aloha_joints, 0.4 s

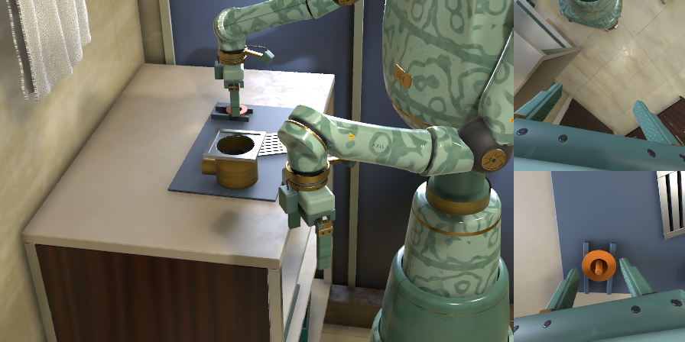R joints 0 33 16 58 58 -84 12, 269 -572 40, 1 -1 -100, 33 94 -1, 62. L joints 12 -4 -14 94 49 -134 64, 387 142 164, 0 0 -100, 0 100 0, 110. Torso joints 589. Base. Camera 837 1184 1048, -28 -79 -55, -93 36 -4
[0.202, -0.067, -0.248, 1.645, 0.854, -2.346, 1.123, 1.00, 0.001, 0.580, 0.283, 1.008, 1.010, -1.461, 0.212, 0.57, 0.589, 0.000, 0.000, 0.000]

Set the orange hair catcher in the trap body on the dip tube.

[0.202, -0.067, -0.248, 1.645, 0.854, -2.346, 1.123, 1.00, 0.010, 0.577, 0.276, 0.981, 1.000, -1.437, 0.194, 0.57, 0.589, 0.000, 0.000, 0.000]
